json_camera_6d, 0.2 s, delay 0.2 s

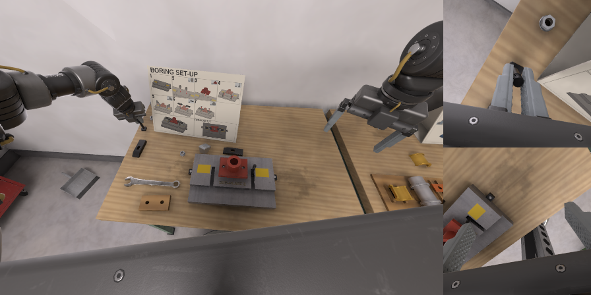R 337 -29 413, 0 56 83, 84 46 -31, 110. L -390 -127 760, -9 27 96, 97 -21 15, 11. Base. Camera 640, 0 -56 -83
{"right": {"position": [0.337, -0.029, 0.413], "rotation": [0.550, -0.694, 0.465, 0.835, 0.457, -0.305], "gripper": 0.110}, "left": {"position": [-0.390, -0.127, 0.760], "rotation": [-0.242, -0.941, 0.237, 0.966, -0.210, 0.152], "gripper": 0.011}, "base": [0.000, 0.000, 0.000]}

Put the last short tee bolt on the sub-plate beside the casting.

{"right": {"position": [0.337, -0.028, 0.412], "rotation": [0.549, -0.695, 0.463, 0.835, 0.458, -0.304], "gripper": 0.110}, "left": {"position": [-0.356, -0.077, 0.682], "rotation": [0.047, -0.949, 0.312, 0.999, 0.048, -0.006], "gripper": 0.000}, "base": [0.000, 0.000, 0.000]}
